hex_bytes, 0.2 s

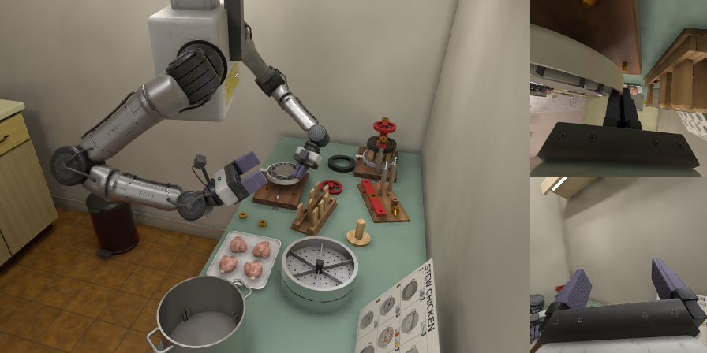R -22 500 812, 85 -49 19, 17 -9 -98, 94. L 129 835 1304, -47 71 -53, 76 3 -64, 3. Base. Camera 1757, 0 54 84, 100 0 0

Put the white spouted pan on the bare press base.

80080080080080080000080281883F7F58027E9FFF800800800
